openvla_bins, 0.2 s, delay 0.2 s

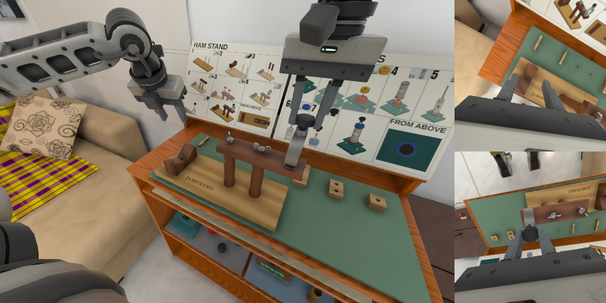R 137 -58 294, 0 78 63, -91 -26 33, 30. L -147 -96 465, 8 46 88, 98 14 -16, 50. Base. Camera 425, 0 -78 -62

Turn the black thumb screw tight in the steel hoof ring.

128 128 128 128 198 185 58 128 128 128 128 128 128 116 128 128 128
